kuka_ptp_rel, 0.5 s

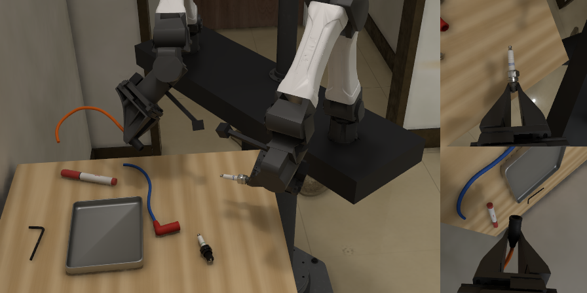R joints 50 40 75 36 135 108, 490 68 127, 76 -19 -62, 64 41 65, 18. L joints -21 17 114 64 70 99, 347 305 82, -12 -41 -90, -82 -48 32, 13. Camera 1035 1066 901, -51 -64 -58, -77 63 -2

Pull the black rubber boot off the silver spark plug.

R: PTP_REL {A1 -0.31, A2 0.00, A3 -0.16, A4 -0.01, A5 0.00, A6 0.00}
R: GRIP(8.5)
L: PTP_REL {A1 0.00, A2 0.00, A3 -0.18, A4 0.00, A5 0.00, A6 0.00}
L: GRIP(2.8)
